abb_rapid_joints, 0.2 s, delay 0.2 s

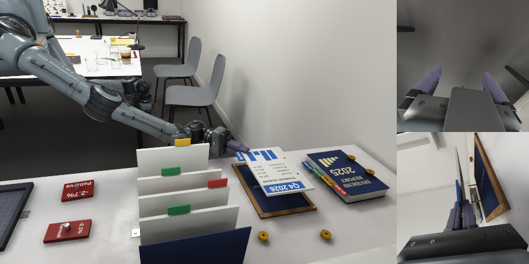R joints 56 35 -88 38 38 -59 -7, 715 -601 823, 54 -84 0, 0 0 -100, 8. L joints 16 -7 -22 81 -6 -99 28, 490 45 635, 0 0 -100, 0 -100 0, 94. Torso joints 291. Base. Camera 303 -1183 1310, 32 79 -52, 94 -35 5
T_ROB_R: MoveAbsJ [56.2,34.7,-87.9,38.0,38.1,-59.3,-6.6], vmax, fine, tool0;
T_ROB_R: g_MoveTo 7.7;
T_ROB_L: MoveAbsJ [16.0,-7.5,-21.6,81.0,-5.8,-98.6,28.5], vmax, fine, tool0;
T_ROB_L: g_MoveTo 94.0;
Set_torso [290.9];
Set_base [0.0,0.0,0.0];

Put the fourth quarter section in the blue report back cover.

T_ROB_R: MoveAbsJ [55.9,33.9,-88.1,36.2,37.9,-58.4,-5.7], vmax, fine, tool0;
T_ROB_R: g_MoveTo 0.0;
T_ROB_L: MoveAbsJ [16.1,-7.5,-21.6,80.9,-5.8,-98.6,28.5], vmax, fine, tool0;
Set_base [0.0,-0.1,0.0];
